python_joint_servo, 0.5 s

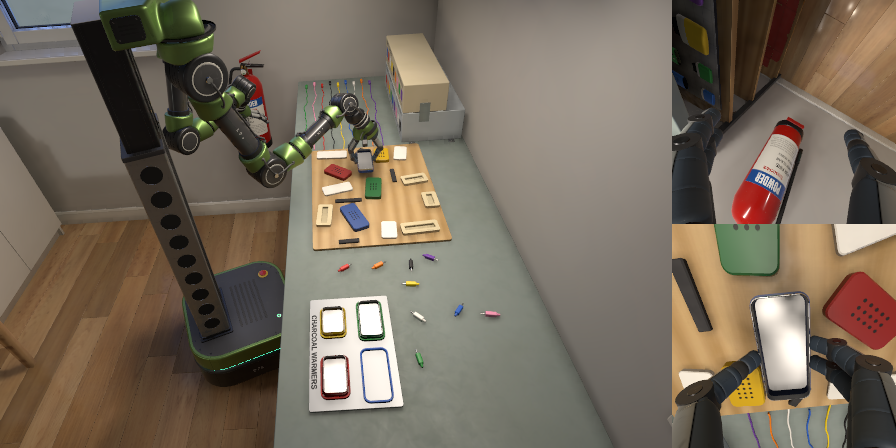R joints -18 16 97 -22 -80 -142, 595 -90 915, 1 6 -100, -93 36 1, 49, tips 0 -32 145, 12 33 146, -12 33 146. L joints 33 -23 128 -28 -111 -35, 282 428 865, 33 34 -88, -94 6 -33, 126, tips 0 75 145, 12 -74 147, -12 -74 147. Torso joints 651. Base. Camera 21 -1331 1813, 25 70 -67, 92 -38 -6
right.servo_j([-0.310, 0.276, 1.691, -0.378, -1.389, -2.486])
right.gripper.move(0.049)
right.move_thumb(0.000, -0.032, 0.145)
right.move_index(0.012, 0.033, 0.146)
right.move_middle(-0.012, 0.033, 0.146)
left.servo_j([0.579, -0.399, 2.232, -0.494, -1.930, -0.608])
left.gripper.move(0.126)
left.move_thumb(0.000, 0.075, 0.145)
left.move_index(0.012, -0.074, 0.147)
left.move_middle(-0.012, -0.074, 0.147)
torso.move(0.651)
base.move(0.000, 0.000, 0.000)

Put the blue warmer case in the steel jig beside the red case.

right.servo_j([-0.037, 0.383, 1.661, -0.226, -1.612, -1.759])
right.gripper.move(0.034)
right.move_thumb(0.000, -0.021, 0.142)
right.move_index(0.012, 0.022, 0.144)
right.move_middle(-0.012, 0.022, 0.144)
